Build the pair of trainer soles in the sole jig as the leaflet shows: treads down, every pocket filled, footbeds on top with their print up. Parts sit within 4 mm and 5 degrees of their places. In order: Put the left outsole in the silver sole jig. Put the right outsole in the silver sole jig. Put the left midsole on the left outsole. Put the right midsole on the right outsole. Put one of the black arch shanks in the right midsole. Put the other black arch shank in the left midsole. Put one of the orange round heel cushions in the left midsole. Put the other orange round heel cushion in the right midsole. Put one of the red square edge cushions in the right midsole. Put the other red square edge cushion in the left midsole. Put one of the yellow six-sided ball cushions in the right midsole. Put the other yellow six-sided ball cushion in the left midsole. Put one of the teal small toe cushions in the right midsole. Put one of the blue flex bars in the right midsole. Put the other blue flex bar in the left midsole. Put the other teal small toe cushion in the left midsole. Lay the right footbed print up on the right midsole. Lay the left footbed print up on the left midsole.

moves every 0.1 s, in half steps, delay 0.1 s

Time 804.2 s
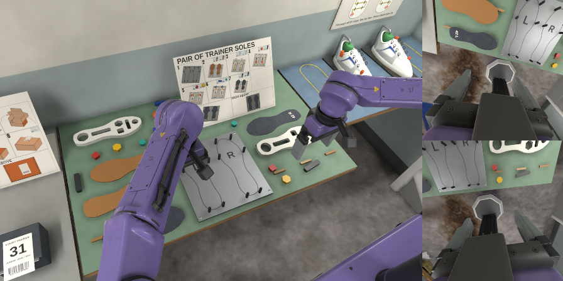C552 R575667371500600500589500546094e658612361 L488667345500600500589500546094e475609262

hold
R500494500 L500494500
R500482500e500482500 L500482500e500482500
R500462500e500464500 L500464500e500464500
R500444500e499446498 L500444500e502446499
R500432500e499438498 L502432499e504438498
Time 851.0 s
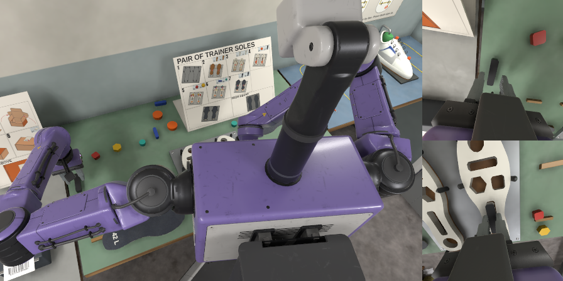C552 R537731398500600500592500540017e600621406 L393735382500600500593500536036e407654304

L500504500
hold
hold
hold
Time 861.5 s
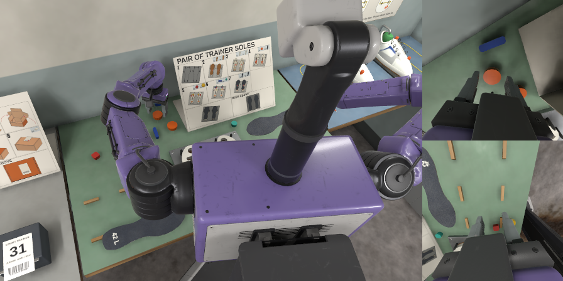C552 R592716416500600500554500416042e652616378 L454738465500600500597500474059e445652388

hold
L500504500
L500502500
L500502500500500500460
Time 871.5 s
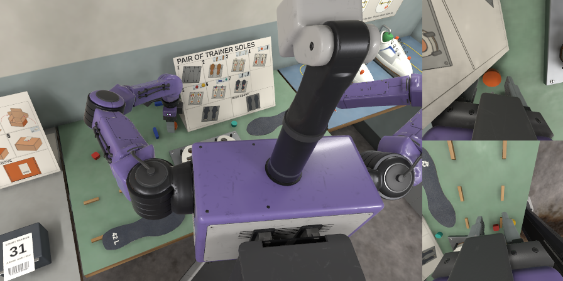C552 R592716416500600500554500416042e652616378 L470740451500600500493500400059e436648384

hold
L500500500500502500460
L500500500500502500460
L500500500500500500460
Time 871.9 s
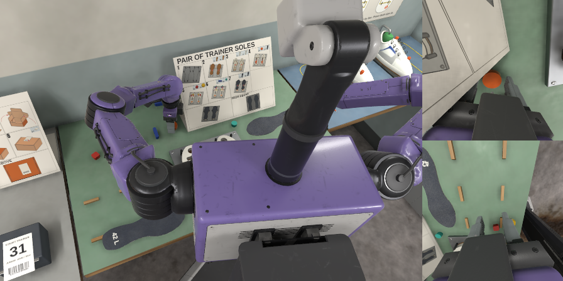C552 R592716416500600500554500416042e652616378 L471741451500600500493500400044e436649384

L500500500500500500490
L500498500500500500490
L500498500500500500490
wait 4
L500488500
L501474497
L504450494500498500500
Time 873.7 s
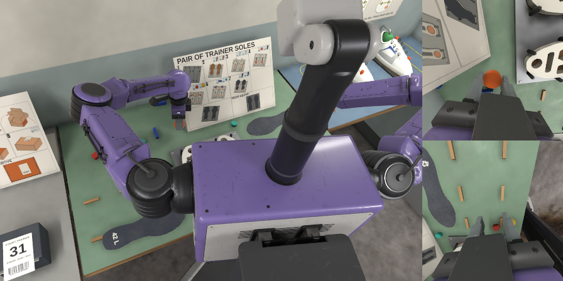C552 R592716416500600500554500416042e652616378 L480727440500600500509500400040e431639380

L611498408499456498500
L610500404499456498500
L608500401499456498500
L607500397497456499500e551482529
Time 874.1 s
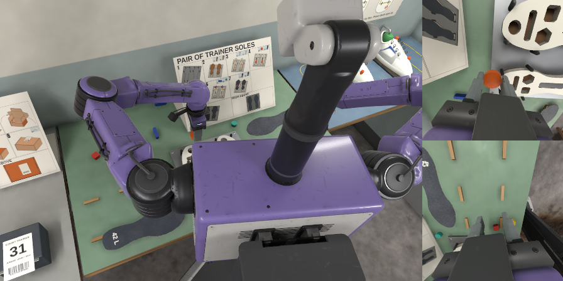C552 R592716416500600500554500416042e652616378 L497726426500600500531500405040e434635383

L607500397497454499500e561484531
L606500395497454499500e565486531
L607500397500454500500e577484533
L605500398500456500500e587484533
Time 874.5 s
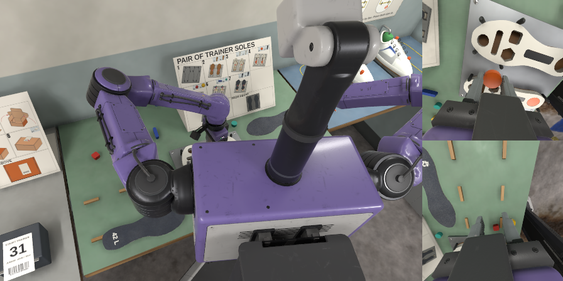C552 R592716416500600500554500416042e652616378 L513726411500600500552500415040e443632388

L605500398500456500500e593486531
L603500399499456498500e598488526
L600502402499458498500e604492521
L589504413499462498500e598496516
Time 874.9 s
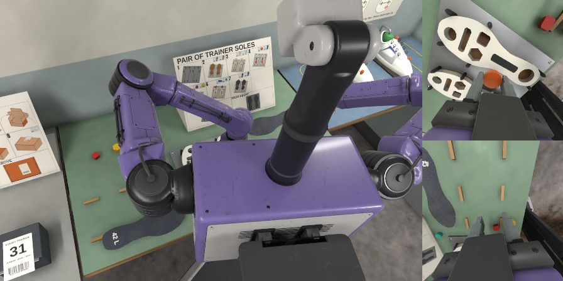C552 R592716416500600500554500416042e652616378 L530726396500600500570500429040e457630393

L575508425499468498500e584502510
L555514445499476498500
L537520463499484498500
L518522482
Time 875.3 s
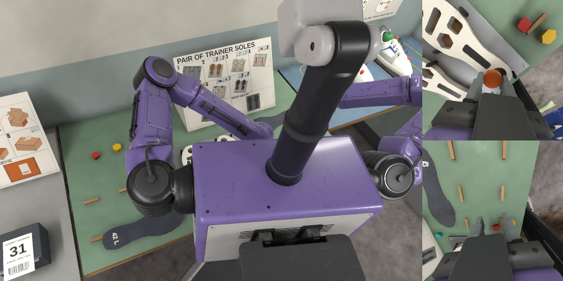C552 R592716416500600500554500416042e652616378 L542727384500600500582500443040e470630395

L508522492500496500500
L503516497
L501512497
hold
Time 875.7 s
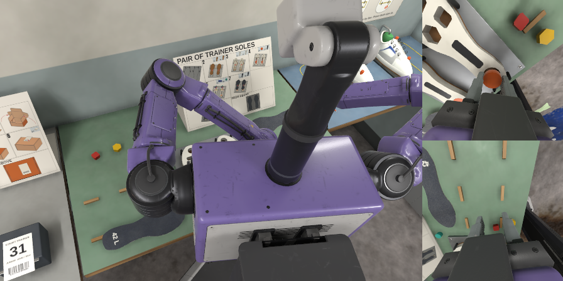C552 R592716416500600500554500416042e652616378 L545731382501600500584499446040e474632395

hold
hold
L498500501
hold
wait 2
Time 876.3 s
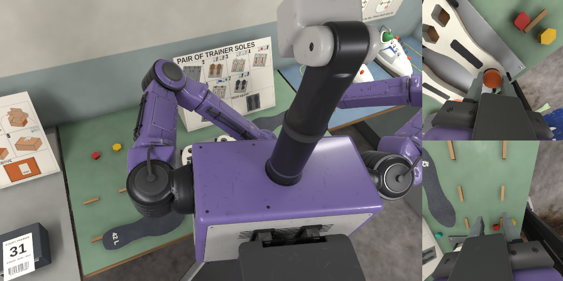C552 R592716416500600500554500416042e652616378 L544732382500600500584500446040e474632396

L498502501
L496504502501502502500
L496508502
L498512501
L500514500
L500514500
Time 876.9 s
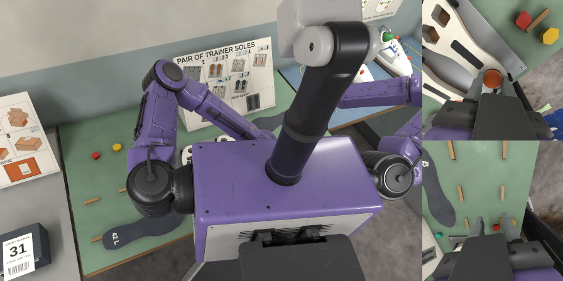C552 R592716416500600500554500416042e652616378 L544733382500600500584500445040e475632396

L500512500
L500508500500500500510
L500506500500500500507
hold
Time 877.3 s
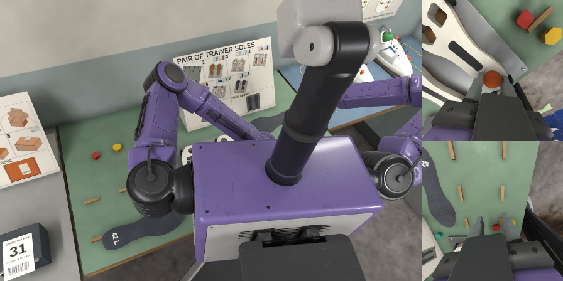C552 R592716416500600500554500416042e652616378 L544734382500600500584500445040e475633396

hold
hold
hold
L499486498e489496500
R497500499 L496472500
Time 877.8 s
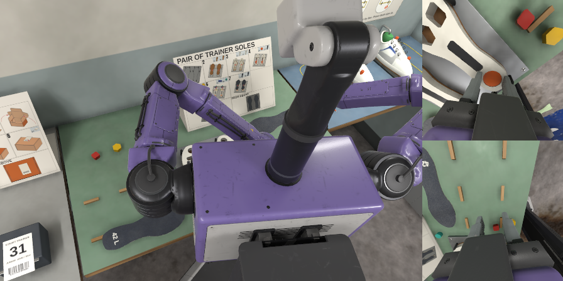C552 R592716416500600500554500416042e652616378 L544735382500600500584500445047e476634396

R491504495 L478458505
R481512491 L454454510
R463528479 L416462518500502500500e408468488
R444542469 L384476524499504498495
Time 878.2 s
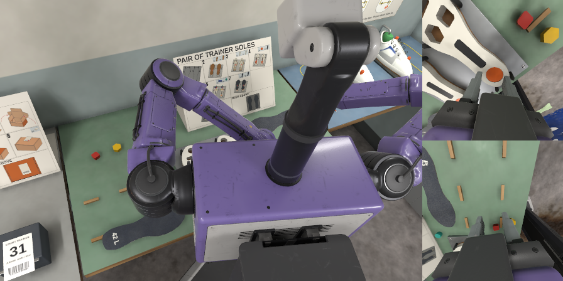C552 R591717415500600500554500416042e652617379 L542730383500600500584500445047e472631395

R421556457500502500500 L361488530
R408564452 L351496532500504500500e351484454
R407566448 L346498532e352488441
R414562449 L346500530499504503500e355494428
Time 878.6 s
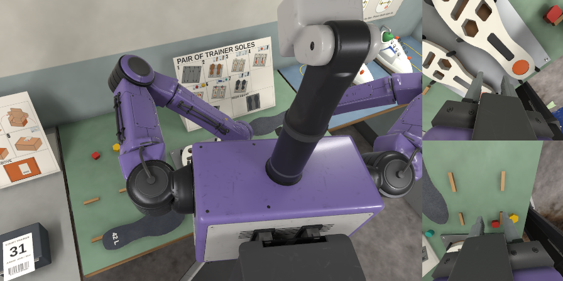C552 R582724410501600500554500416042e644618387 L523727387501600500583500444042e452627391

R433550459 L346500532e361496415
R451538471 L346500532498504501500
R472528484 L344500532500504500500
R486522493 L344500532
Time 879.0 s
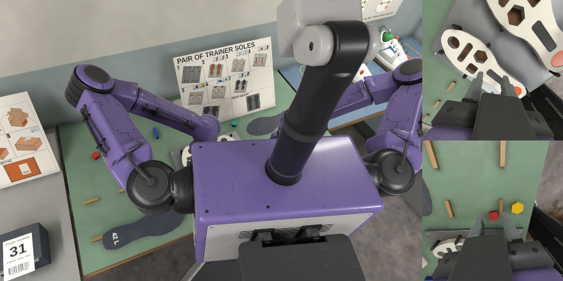C552 R570732403501600500553500416042e634623396 L500727391501600500582500442042e431626379

R494516496 L344500532501504502500e401514381
R499512498 L344500532501504502500e416522381
L344502532e427528381
L343502533499504503500e440532387
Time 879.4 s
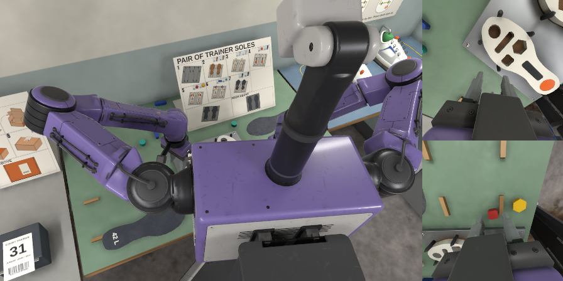C552 R569735402500600500553500416042e632625398 L477727396501600500580499441042e414627361

L343502533499504503500
R500500500 L343502533499504503500
L343500533501504502500
L343502533501504502500
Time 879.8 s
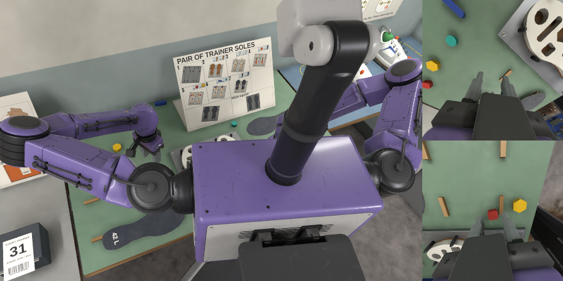C552 R569736402500600500554500416042e632626398 L454727401501600500579499439042e406632344

L343500533501504502500
L343500533499504503500
L343500533499504503500
L346504532
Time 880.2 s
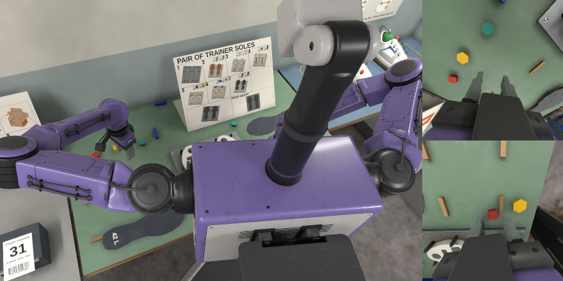C552 R569736402500600500554500416042e632626398 L430727406501600500578500437042e404636334

L358514529500504500500
L376526526
L411536520e505502528
L444538512
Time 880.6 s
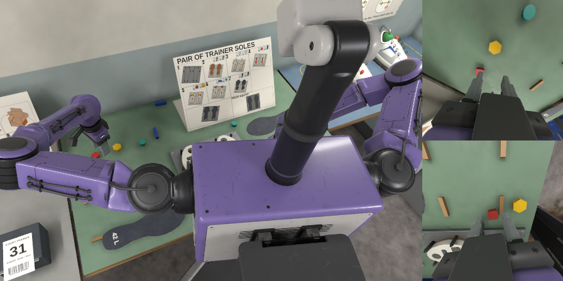C552 R569736402500600500554500416042e632626398 L408729410501600499577499436042e404636335

L473534507
L489528505
L496518502
L500512500
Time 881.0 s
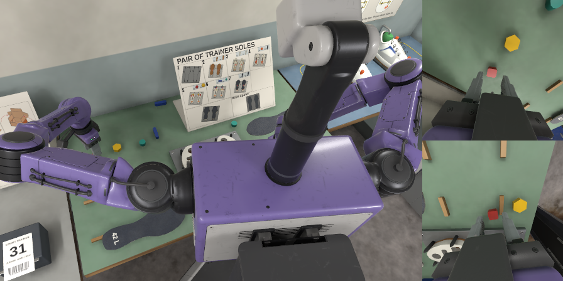C552 R569736402500600500554500416042e632626398 L401734411501600500576499435042e405636339

L500506500
hold
hold
hold
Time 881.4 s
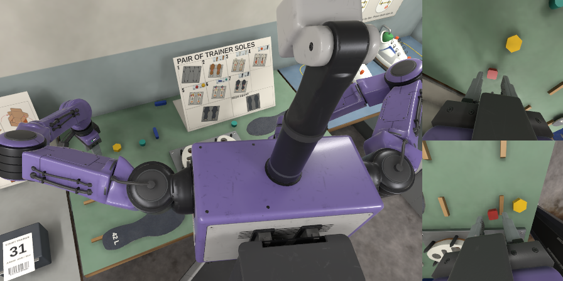C552 R569736402500600500554500416042e632626398 L401736411501600500576499435042e405636340

R500508500
R500516500
R498526501
R498528501
R500526500
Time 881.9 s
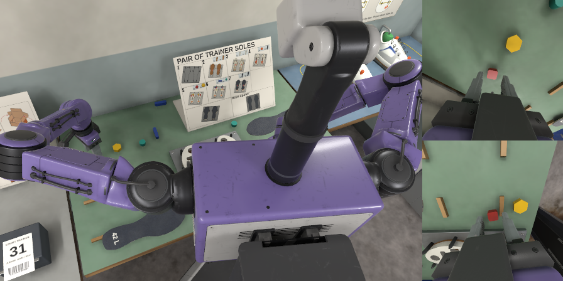C552 R569738402500600500554500416042e631627399 L401736411501600500576499435042e405636340

R500518500
hold
R500504500
R500502500
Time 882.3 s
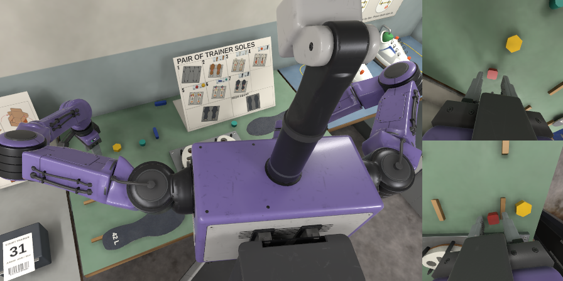C552 R568741403500600500554500416042e630629400 L401736411501600500576499435042e405636340

R500502500500500500460
R500500500500500500460
R500500500500500500476
hold
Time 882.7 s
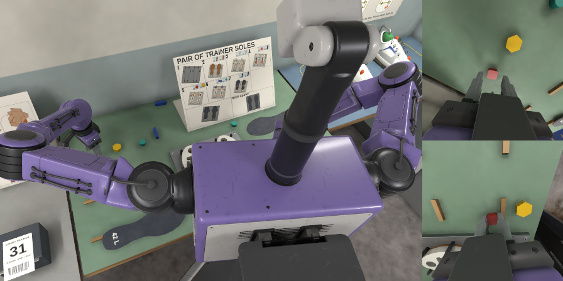C552 R568741403500600500554500416023e630629400 L401736411501600500576499435042e405636340

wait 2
R500490500
R500476500
R496452502
R491434504
R474426511500504500500
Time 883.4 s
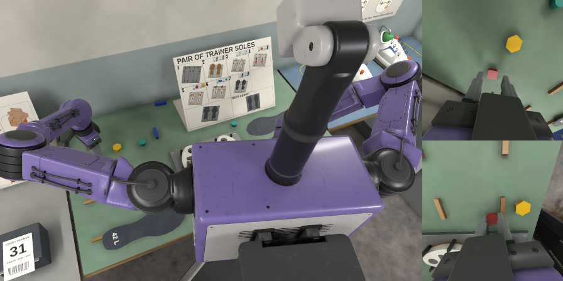C552 R568738403500600500554500416023e631627399 L401736411501600500576499435042e405636340

R452432520500506500500
R427450533498510501500
R405470542498512501500
R388484549498516501500
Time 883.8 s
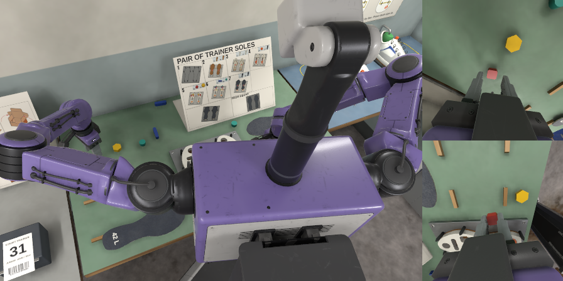C552 R563728405500600500551500414023e629622399 L401736411501600500576499435042e405636340

R379494553500516500500
R384502549501516502500
R397510543501514502500
R422516531
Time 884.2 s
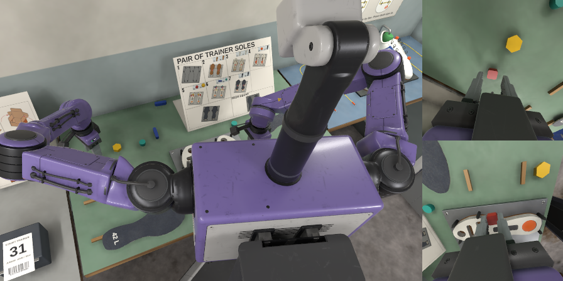C552 R548726412501600499545499411023e614624404 L401736411501600500576499435042e405636340

R448520522501506502500
R474522511
R490520506
R497516503
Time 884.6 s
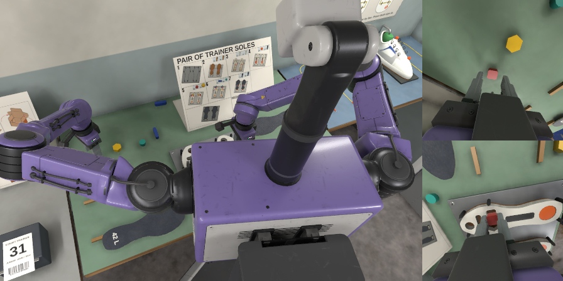C552 R536729416500600499541499409023e605628407 L401736411501600500576499435042e405636340

R500512500
R500508500
hold
hold
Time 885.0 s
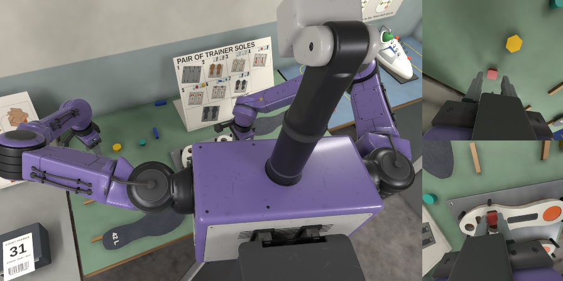C552 R535731417500600500540500408023e604630407 L401736411501600500576499435042e405636340

hold
L502508499501500502500
R501504502 L502518499
R501508502 L502526499
R501514502 L500528500
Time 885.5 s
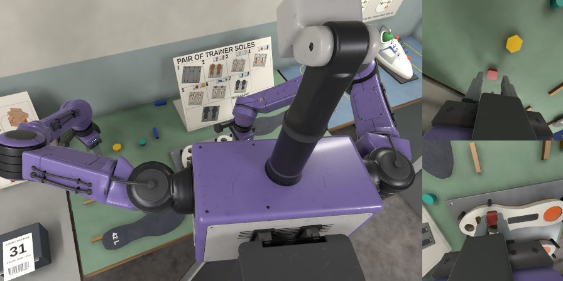C552 R535731417500600500540500408023e604630407 L401736411500600500576500435042e405636340

R503514501 L500524500
R502514499 L501518502
R502512499
hold
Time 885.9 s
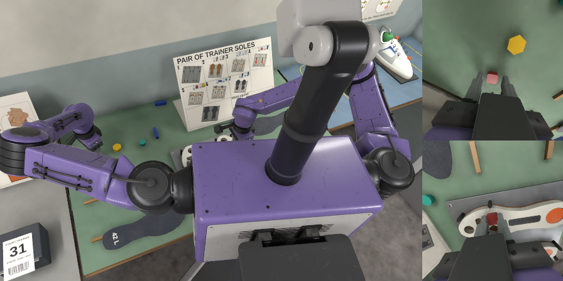C552 R535733417500600500540500408023e604631407 L401740411500600500576500435042e405637343

R500506500 L500502500
hold
hold
R500500500500500500510 L500500500500502500460
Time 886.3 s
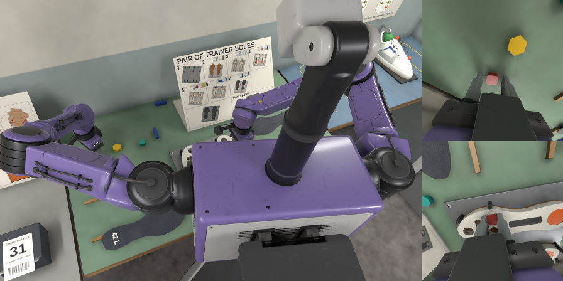C552 R535735417500600500540500408023e604632407 L401741411500600500576500435042e406637343

R500500500500500500507 L500500500500502500460
L500498500500502500467
hold
hold
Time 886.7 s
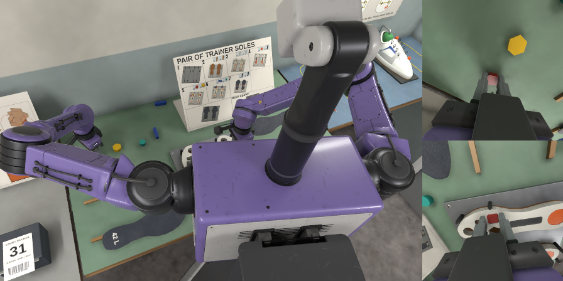C552 R535735417500600500540500408030e604632407 L401741411500600500576500435023e406637343

hold
L502500499
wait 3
R502490499 L500486500
R503478497 L502472499
R511464491 L508444499
R527456482 L520426496500502500500
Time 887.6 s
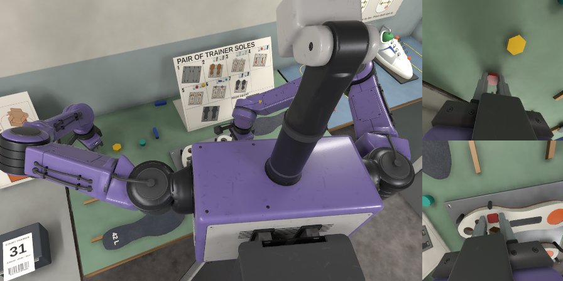C552 R535734417500600500540500408030e604631407 L401740411500600500576500435023e405637342

R554460469502498499500 L544422492500506500500
R580470452502496499500 L573434487500510500500
R602482438500494500500 L603456483498514501500
R612492431500494500518 L629476481498518501500e496504491
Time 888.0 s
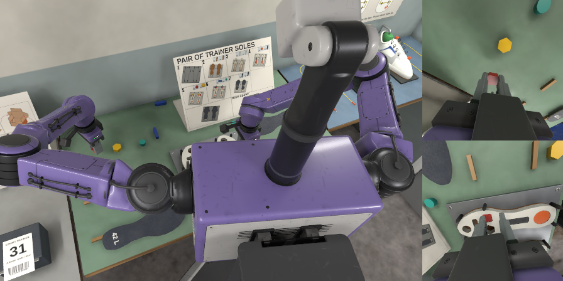C552 R542728413500600500541500409030e611626405 L406729411500600501574500433023e404636336

R619498427 L644490477498520501500e502500510
R621500426500496500500e608484448 L652496475500522500500e505492522
R621502426500494500500 L654498475500522500500
R619506427 L654498475501522497500
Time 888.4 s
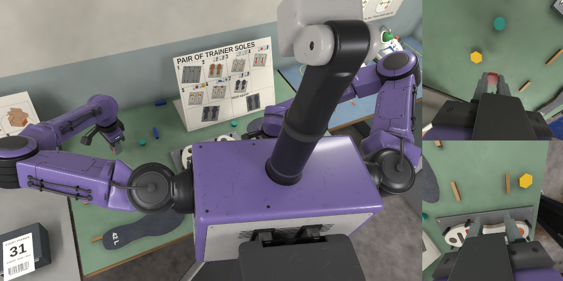C552 R559727403500600501543501410048e626622400 L426726408499600500567501426023e404635336

R604518433 L654498475499522498500
R586530442497496499500 L654498475499522498500e529472581
R559538460 L654500475499522498500e538474590
R536538476 L654502475499522498500
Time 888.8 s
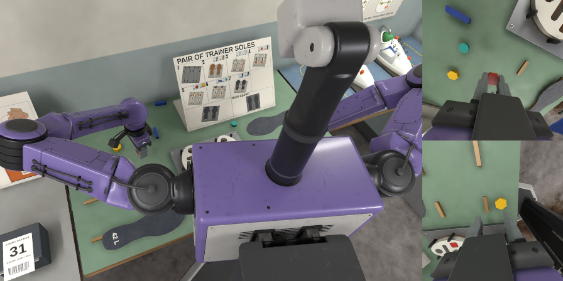C552 R576729393499600501545501411048e641621391 L450726405499600500558501419023e407631345

R515532489 L654502475499522498500
R507526495 L654500475499520498500e570478610
R504518498 L645504474499520498500
R502512499 L632508478501518497500
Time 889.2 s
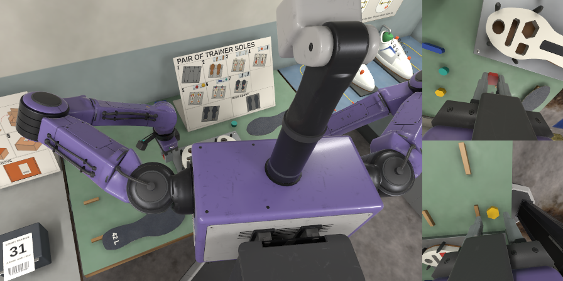C552 R580734390500600500546500411048e643624390 L473726401499600500549501413023e415627361

L601516482501514497500
L569522489501510497500
L536524494
L516522498
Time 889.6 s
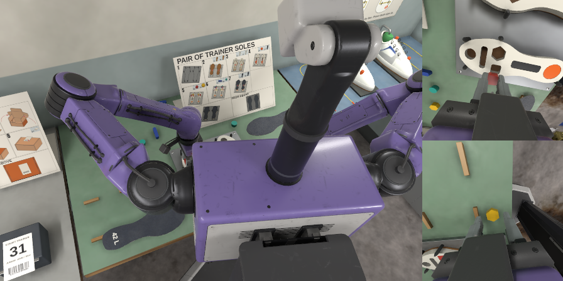C552 R580736390500600500546500411048e643625391 L490728399499600500542501409023e425626374

L504516500
R500500500 L501512502
hold
hold
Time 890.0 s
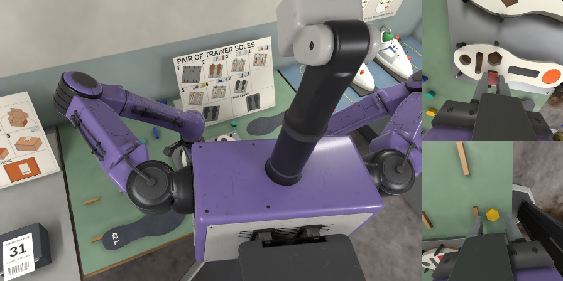C552 R580736390500600500546500411048e643625391 L492731398500600500541500409023e427627376

hold
hold
R498508501 L500502500498500501500
R498518501 L498504501
R498526501 L498508501
